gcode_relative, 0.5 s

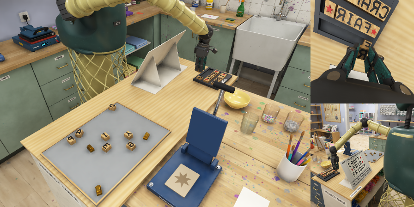R 710 219 90, -1 -1 -100, 14 -99 1, 25. Base. Camera 1296 -905 770, -51 60 -62, 76 65 0

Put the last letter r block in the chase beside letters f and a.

G91 G1 X8.9 Y29.1 Z-18.7 A0.0 B0.0 C-6.9 S15.9
